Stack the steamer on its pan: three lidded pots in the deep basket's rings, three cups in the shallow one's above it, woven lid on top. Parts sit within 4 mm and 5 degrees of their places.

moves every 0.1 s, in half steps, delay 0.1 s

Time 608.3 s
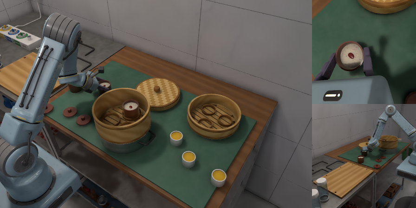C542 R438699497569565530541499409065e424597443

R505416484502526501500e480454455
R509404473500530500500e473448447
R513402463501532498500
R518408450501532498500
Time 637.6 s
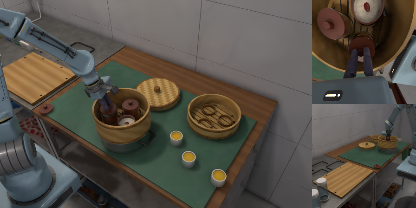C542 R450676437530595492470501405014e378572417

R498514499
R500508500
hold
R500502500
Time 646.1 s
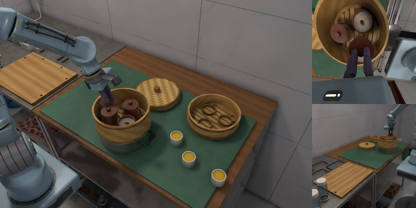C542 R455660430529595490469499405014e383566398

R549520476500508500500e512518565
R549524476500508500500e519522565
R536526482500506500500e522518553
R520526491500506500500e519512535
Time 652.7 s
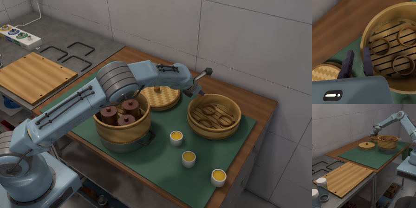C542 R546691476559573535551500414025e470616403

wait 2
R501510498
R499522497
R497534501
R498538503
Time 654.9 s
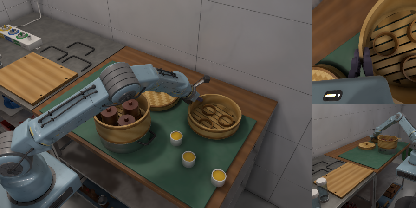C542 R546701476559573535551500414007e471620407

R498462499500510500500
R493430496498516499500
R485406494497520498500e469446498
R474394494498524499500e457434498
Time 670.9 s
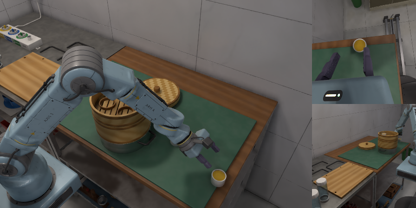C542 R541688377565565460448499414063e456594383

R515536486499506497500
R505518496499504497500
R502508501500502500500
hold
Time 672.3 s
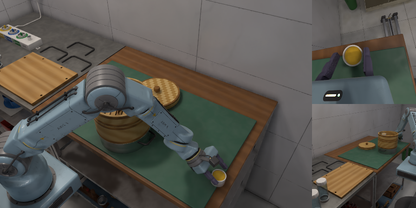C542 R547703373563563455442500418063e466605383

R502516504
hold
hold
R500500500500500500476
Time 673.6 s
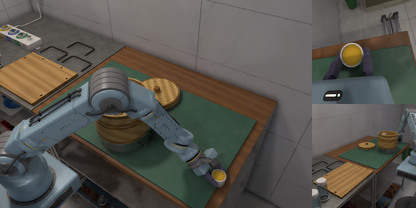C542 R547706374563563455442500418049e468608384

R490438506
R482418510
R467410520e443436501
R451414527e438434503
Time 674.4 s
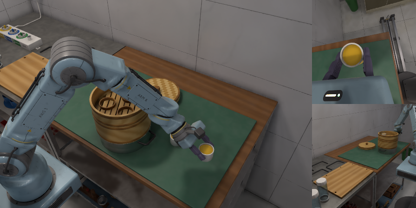C542 R533676382563563455443500418049e447586386

R422444544
R419446545
R419450545
R417454549
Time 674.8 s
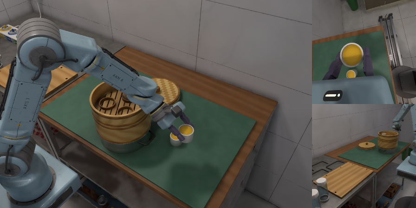C542 R516664391563563455443500418049e430575389

R415456549
R415460549
R412464550
R412466550
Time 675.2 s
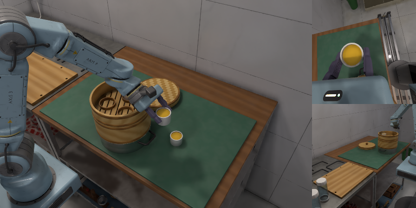C542 R498654402564563455443500418049e413569390

R412470550
R412476550
R415486549
R420498548
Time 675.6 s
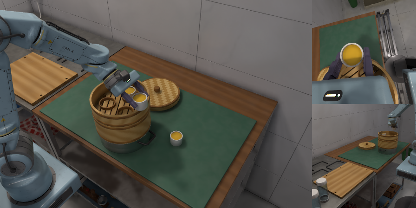C542 R479647412563563455442500418049e400566389

R445510534
R471518518
R490514506
R496506502
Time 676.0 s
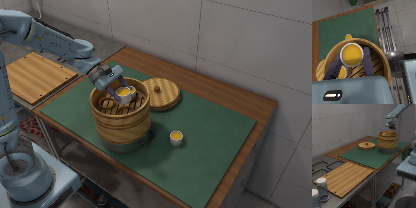C542 R466649420563563455442500418049e397566391

hold
hold
hold
R503514499
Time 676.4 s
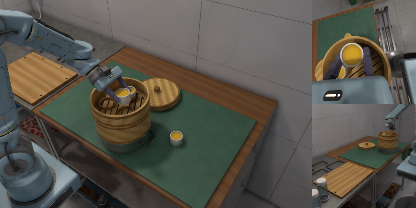C542 R466650420563563455442500418049e397566391

R503532499
R502552501
R499562502e556514527
R500554500e549514523
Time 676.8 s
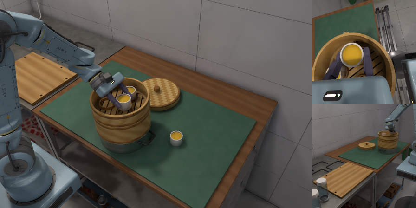C542 R466658420563563455442500418049e402567394

R501538498
R498522499
R500510500
R498504499
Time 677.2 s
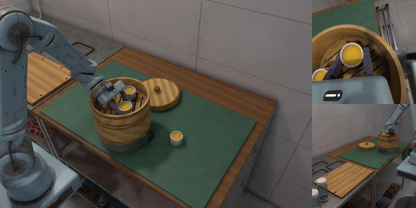C542 R466665420563563455442500418049e410569398

hold
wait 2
R500500500500500500510
R500500500500500500509
hold
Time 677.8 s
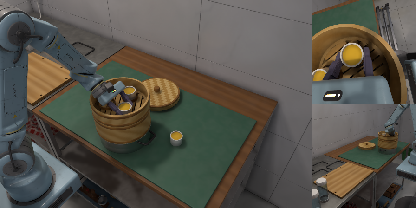C542 R466666420563563455442500418050e410569398

hold
hold
hold
R498488499
R498472496
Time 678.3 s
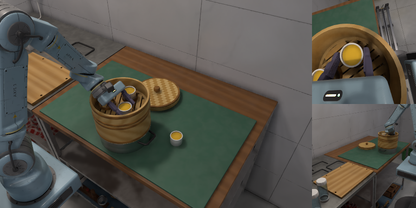C542 R466665420563563455442500418058e410569398

R502456497499498502500
R515446498501492505500
R545450499503484514500
R576460497503478518505
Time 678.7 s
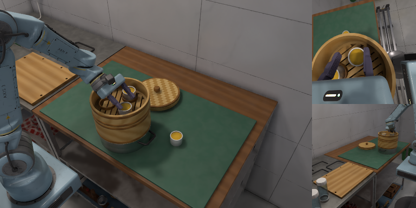C542 R468656419563565458446499416058e403567393

R597476497504474521500
R600492497505472524500
R603510496505470524500
R603528496506470522500
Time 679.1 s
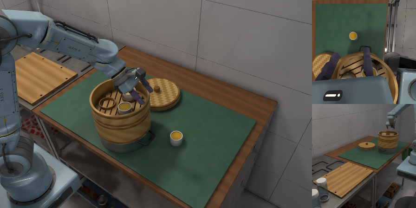C542 R489652418558577472464493407063e405567389

R594546498506470522500
R585564497506470525500e601536483
R570578500505472524500e603544475
R557590499505472524500e600550473
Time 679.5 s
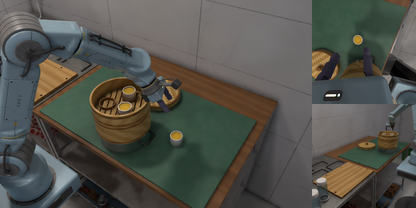C542 R508662418548587487486493401063e424572388

R541600501505470524500
R530602501505472524500
R518600501506472522500
R509594501507474520500
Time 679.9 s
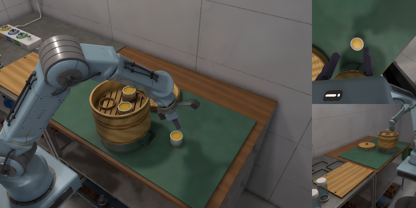C542 R517684418533594498509495400063e445584382

R503570499504480516500
R502544501501488510500
R499520502
R497508501502498501500
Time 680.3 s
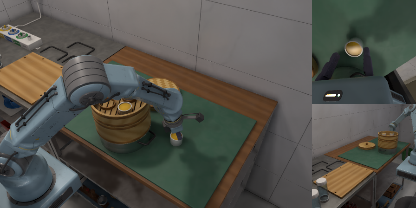C542 R517697418523597504522499402063e457595377

hold
R500500500
hold
hold
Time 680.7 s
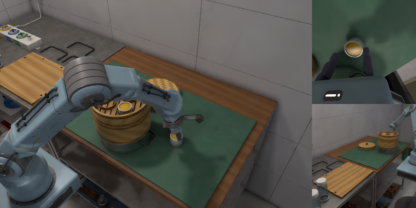C542 R517698418523597505522500403063e457595377

hold
R500516500499502502500
R500532500
R501540503
R498534503
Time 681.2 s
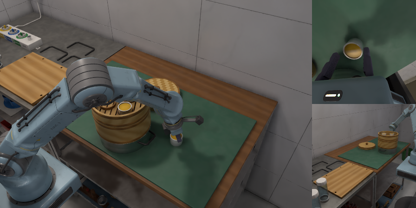C542 R517701418522597504521500402063e459597378

R499524506
R498514503
R499506502
hold
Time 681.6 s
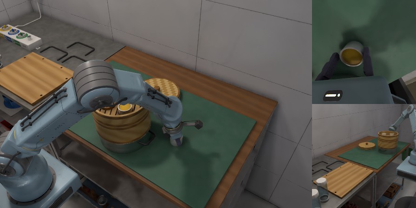C542 R517707419522597504521500402063e462600380

hold
R500500500500500500476
hold
hold
hold
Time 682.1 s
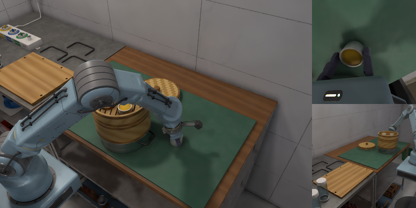C542 R517707419522597504521500402056e462600380

hold
hold
hold
hold
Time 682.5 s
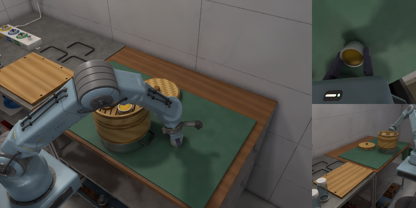C542 R517707419522597504521500402049e462600380

R500484500
R500464500
R497434501500502500500
R496410500500504500500
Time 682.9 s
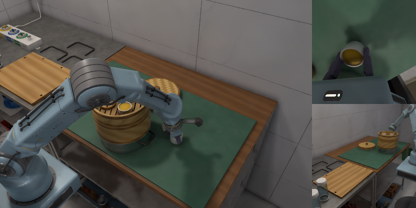C542 R517702419522598504521499402049e460598379

R492394502500506500500
R486390503500506500500
R476392505500506500500
R468394507500506500500
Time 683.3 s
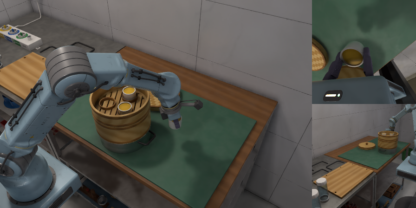C542 R514679420522597503517499402049e450588376

R460400509500506500500
R450404510499506502500
R436414513499506502500
R427424517502506501500
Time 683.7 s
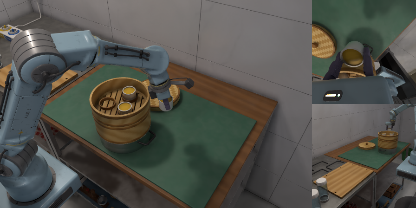C542 R505657421522597502513499401049e434577377

R414436519500506500500
R405450518500506500500
R399466521500506500500
R396480522500506500500
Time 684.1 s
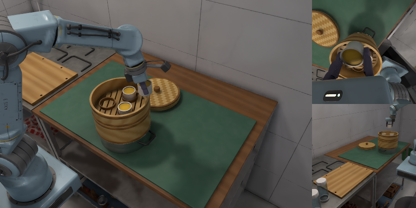C542 R485645426523597502509500400049e414569380

R393496522499506502500
R395508524501506503500
R402522520502506501500
R410530518500506500500
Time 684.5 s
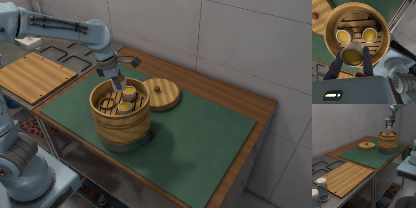C542 R462644431522597501504500400049e392565385

R436530513
R465526507500502500500
R487516502
hold
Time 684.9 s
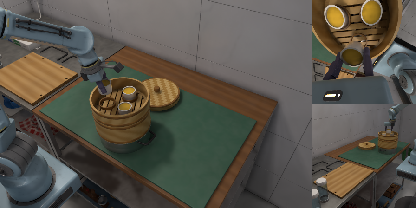C542 R451651433523597500502499400049e383564387

R500500500
R500500500
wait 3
R500514500
R501530498502502501500
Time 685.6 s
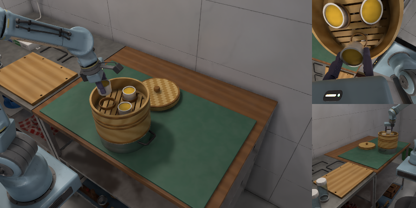C542 R450651433522597500502500400049e383564387

R501550498
R500562500
R499554502
R500536500
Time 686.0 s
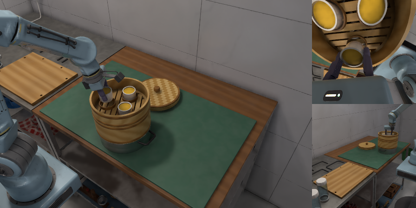C542 R450661433522598500501500400049e392565386

R498520499e529502494
R500512500e520502493
Re508502498
hold
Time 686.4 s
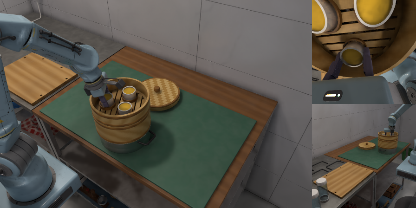C542 R451667433522598500501500400049e398565385

R500500500
hold
R500500500500500500510
R500500500500500500509
hold
